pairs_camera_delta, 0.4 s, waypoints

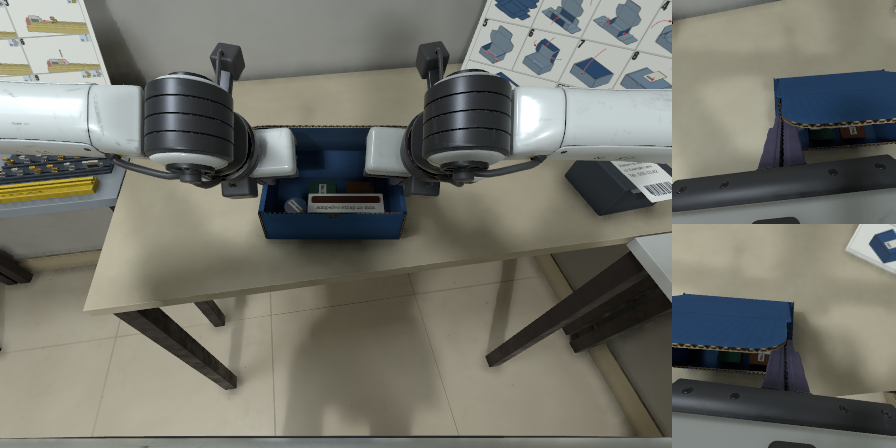R 98 -74 512, -1 1 100, 100 7 0, 2. L -109 -74 513, 1 0 100, 100 -7 -1, 2. Base. Head 0 54. Camera 1294, 0 -59 -81

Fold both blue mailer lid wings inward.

R: position x=+2 y=+14 z=+10 rotation rx=+6.2 ry=+0.2 rz=-1.7 grip=-2 | L: position x=-2 y=+14 z=+10 rotation rx=+6.0 ry=-0.3 rz=+1.7 grip=-2 | base forward=+0 left=+0 turn_left=+0.0
